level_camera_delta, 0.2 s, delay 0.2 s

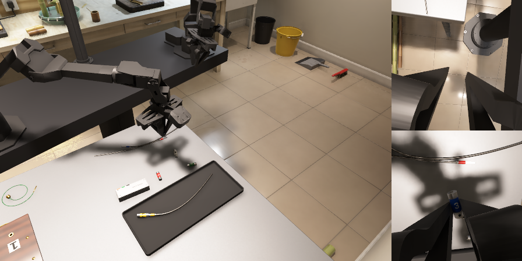R -97 584 637, 4 100 4, 69 -6 73, 9. L 5 483 907, -18 98 -10, -48 0 87, 21. Camera 659, 1 67 74, 100 -1 0

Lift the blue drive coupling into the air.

R498504544499445500491 L500500500
